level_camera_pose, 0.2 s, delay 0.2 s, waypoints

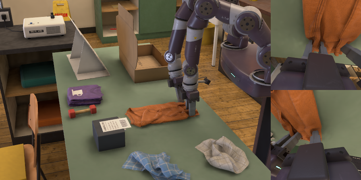R 216 796 1398, 19 92 -34, -17 37 91, 0. L 248 797 1301, 8 100 1, -22 1 98, 26. Base. Camera 815, 0 47 89, 100 1 0
R554699599519592466483537591000 L562699575508600501478501598026 B500500500

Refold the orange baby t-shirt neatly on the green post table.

R554699599519592467483537591000 L562697577508600501478501598032 B499501499
